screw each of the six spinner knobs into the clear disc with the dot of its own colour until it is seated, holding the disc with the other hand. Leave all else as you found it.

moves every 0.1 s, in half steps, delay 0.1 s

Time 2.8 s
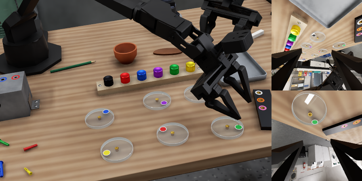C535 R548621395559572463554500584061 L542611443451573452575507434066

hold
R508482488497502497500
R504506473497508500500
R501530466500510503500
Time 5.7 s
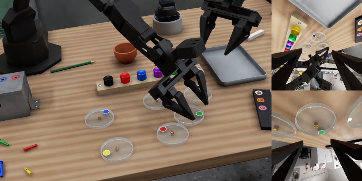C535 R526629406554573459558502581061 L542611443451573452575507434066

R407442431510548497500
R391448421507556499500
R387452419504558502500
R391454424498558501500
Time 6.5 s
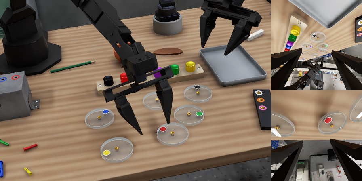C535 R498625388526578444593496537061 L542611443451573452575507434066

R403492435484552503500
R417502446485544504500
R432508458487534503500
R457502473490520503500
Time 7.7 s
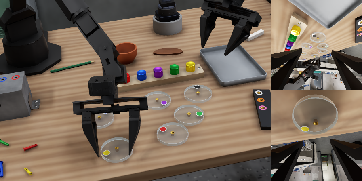C535 R477630376497574433600503499061 L542611443451573452575507434066

R519498526
R531480541497498497500
R542470551
R546464556
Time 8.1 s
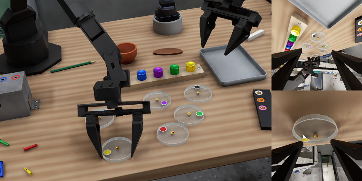C535 R478634380496575434600504499061 L542611443451573452575507434066

R547464557
R547464557493500495500
R543466553
R542466548
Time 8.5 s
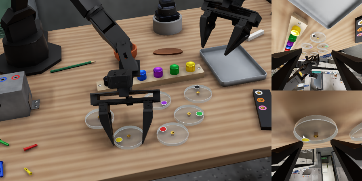C535 R484634390496575434600504498061 L542611443451573452575507434066

R536466540493498495500
R530466530
R521466519
R514464507
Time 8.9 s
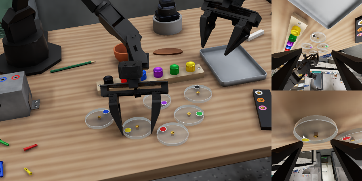C535 R489634396496575434600504499061 L542611443451573452575507434066

R506448495492500491500
R501432486490502488500
R500432484
R499442486
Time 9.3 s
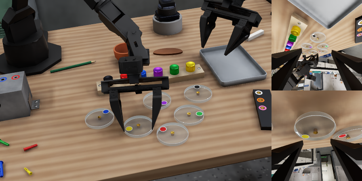C535 R489631397497574433600502499061 L542611443451573452575507434066

hold
hold
R493456495492488496500 L481480492
R483446498489472499500 L469474484497500505500
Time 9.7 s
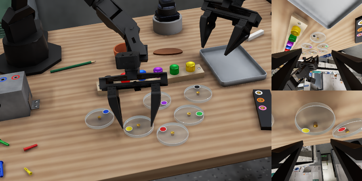C535 R489629396498573432600501499061 L542612443451573452575507434066

R471444506486450501500 L456468474
R459450513487434506500 L446462469495502509500
R448462522489422509500 L444462466
R443470528492418509500 L442462464494502508500
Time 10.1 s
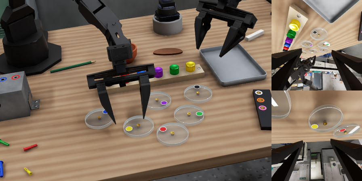C535 R483625399517570431595506530061 L536610440450573452575508434066

R444472530494420508500 L444462463494502508500
R446474532495426507500 L442462464494502508500
R450476531494430505500 L444466466494500508500
R453478531491434502500 L445468468
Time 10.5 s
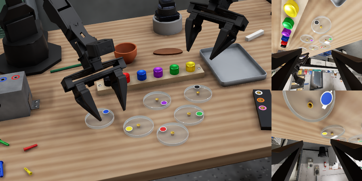C535 R475624403537571441578511562061 L530608435449571452574508434066

R450482531492434499500 L447474471495500507500
R449484532493436495500 L450476471495502507500
R448490528498438494500 L454478473
R451496525499440498500 L457478473
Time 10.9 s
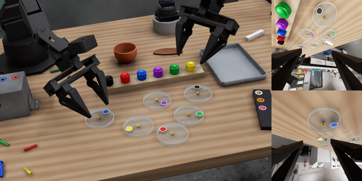C535 R467624409557571459547514587061 L524609430449571451575509434066

R458498521500448500500 L463476476
R466500518502458499500 L466474481495502507500
R479496509500472500500
R490490498499484498500 L479472494
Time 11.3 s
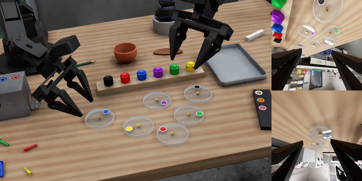C535 R461626413565571474525512596061 L520609427448570451575509434066

R499488493
hold
R503492487
R503508487502500499500
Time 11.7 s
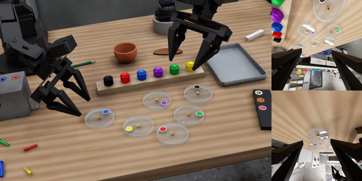C535 R460626414566572478521511597061 L520610427448570451575510434066

R504526489507502499500
R510534490510502500500
R520530489508502501500
R529516492
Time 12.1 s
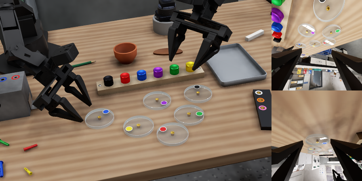C535 R460631414565573482521506598061 L520610427448570451575510434066

R542502497
R548488508
R551482518
R553480524
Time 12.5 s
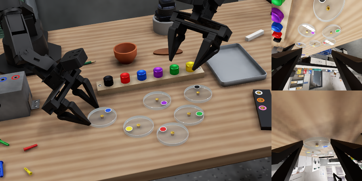C535 R465634415565575483521504598061 L520610427448570451575510434066

R550480526
R543480524
R535482518
R524482511
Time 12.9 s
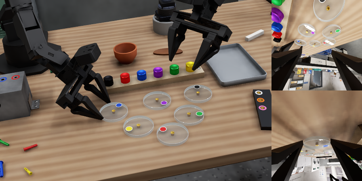C535 R472634420564575483521504598061 L520610427448570451575510434066

R514478504496500495500
R503462497492502494500
R495448494488504492500
R494448492
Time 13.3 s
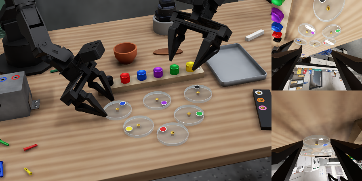C535 R473632420565574483521505598061 L520610427448570451575510434066

R494460492
hold
hold
R504470499495508494479 L483472498495502507470
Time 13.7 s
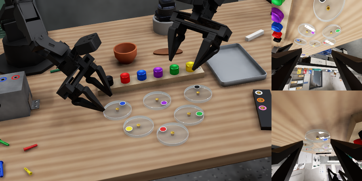C535 R473629420566572480522507597061 L520610427448570451575510434066

R510460502492516491500 L480472498
R516456507494526487500 L479474499494502505500
R521460513496532485500 L476476499493504504500
R524466517501538486500 L476476499
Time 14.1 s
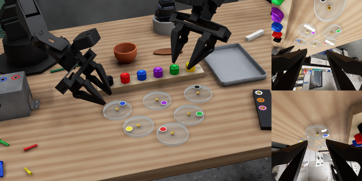C535 R474625421566569471533507594040 L519610427448570451574509434036

R521470519507544486500 L476478499494504505500
R525472524517554486500 L479478499
R526472528524562485500 L479478499494504505500
R533466530532566482500 L477478501
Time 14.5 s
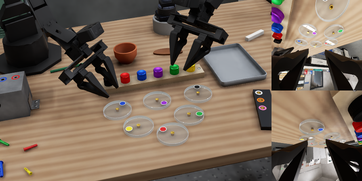C535 R477623424562568461553500585040 L518611427448570452574509433036

R537460529533566481500 L474478500
R537458526533566478500 L474478500
R540456524532566479500 L474476500494504505500
R540462527535570479500 L476476499
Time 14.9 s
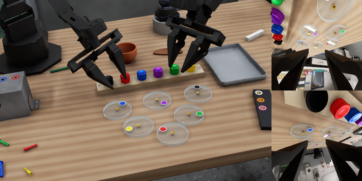C535 R481621429552572454579480557040 L516613428448570452573508432036

R538472531536570481500 L477476498
R535472530536564484500 L477478498
R533474527535556486500 L477478498
R529478523538548490500 L477476498494504508500
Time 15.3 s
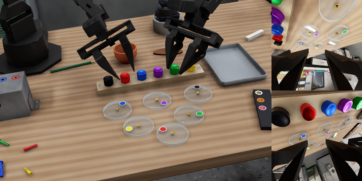C535 R485619434540578452592465519040 L515614428447570452573508432036

R528482521540544488500 L476476499
R525486518544542487500 L477476501
R524488517548542486500 L479478499494502505500
R524490517551542487500 L477476501
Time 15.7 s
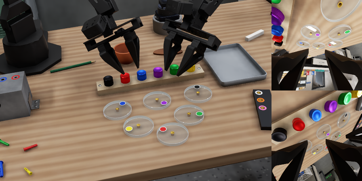C535 R488619439532588464591461485040 L514615428446570452572508431036

R523490515555542486500 L477476501
R524490517558540486500 L477476501494504505500
R528490518561538483500 L479476499
R528488518563538482500 L479476499
